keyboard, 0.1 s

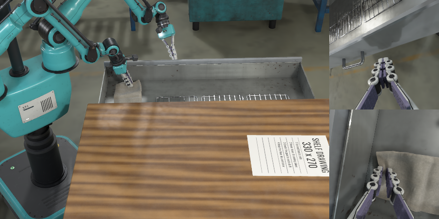R -214 1327 1842, 24 94 23, 0 24 -97, 10. L 9 1277 1982, 28 77 -57, -94 34 -1, 0. Camera 1356, -2 63 77, 100 3 0

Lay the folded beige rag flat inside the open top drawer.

R> r1 w2 z16
